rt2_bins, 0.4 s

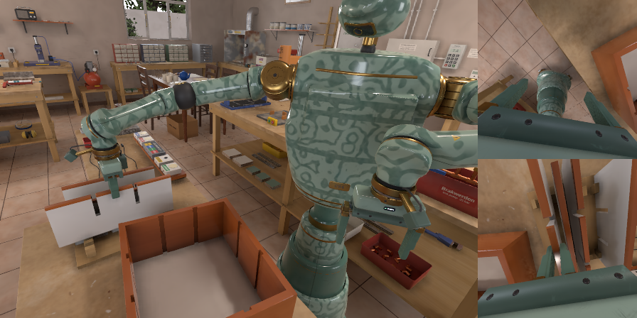R 373 -638 174, 1 -1 -100, -61 -79 0, 12. L 413 44 241, 0 0 -100, 1 -100 0, 110. Base. Camera 866 -113 616, -86 -25 -45, -30 95 4

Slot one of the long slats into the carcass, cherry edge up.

0 128 130 199 128 129 129 255 128 128 128 128 128 128 0 128 128 128
